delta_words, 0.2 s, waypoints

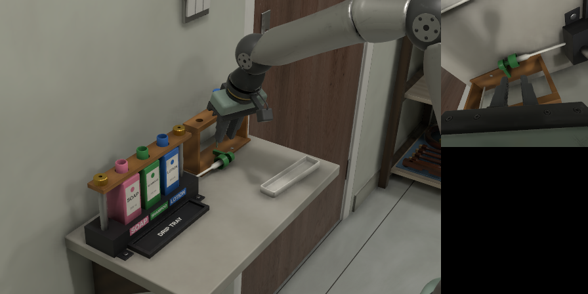R 23 655 1194, -23 93 28, -82 -3 -57, 20. Camera 742, 1 50 87, 100 -2 0

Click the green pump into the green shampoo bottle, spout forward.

R right 5 down 20 away 26 tipaway 3 ccw 13 tipleft 3
